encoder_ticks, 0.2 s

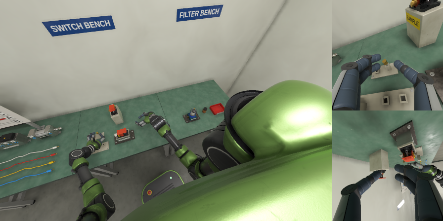R joints -10 -8 106 -12 -35 -101, 580 -76 981, 54 61 -58, -74 67 1, 30, tips 0 -24 145, 12 23 147, -12 23 147. L joints 17 8 76 54 -70 5, 666 256 910, 89 -12 -44, -31 -86 -40, 28, tips 0 22 145, 12 -23 146, -12 -23 147. Torso joints 737. Base. Camera 95 -36 1732, 50 -29 -82, -51 -86 0
1936,1956,3251,1911,1651,900,30,0,-24,145,12,23,147,-12,23,147,2238,2139,2907,2659,1253,2107,28,0,22,145,12,-23,146,-12,-23,147,737,0,0,2048

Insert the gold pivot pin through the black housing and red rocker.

1936,1955,3252,1912,1651,900,30,0,-24,145,12,23,147,-12,23,147,2240,2199,2783,2669,1300,2035,25,0,20,145,12,-20,146,-12,-20,146,737,0,0,2048
